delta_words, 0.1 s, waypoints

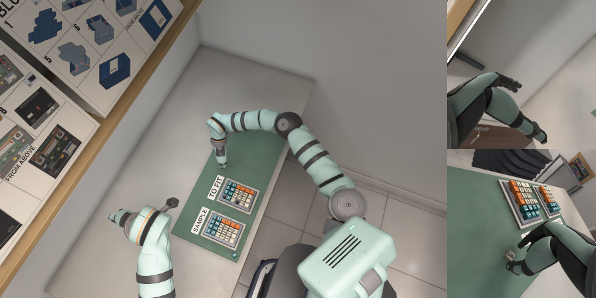R -32 1222 573, -1 99 15, 3 15 -99, 18, tips 13 18 105, 13 61 105, 5 37 62. L -243 810 203, 0 100 0, 92 0 -40, 81, tips 13 10 103, 18 -89 104, 3 -90 105. Base. Camera 2113, -2 89 46, 100 3 0

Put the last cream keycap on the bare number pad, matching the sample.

R right 1 down 15 tipaway 0 close 8t500506499i500496500m500500500 L left 2 down 1 away 1 tipaway 0 B500500500
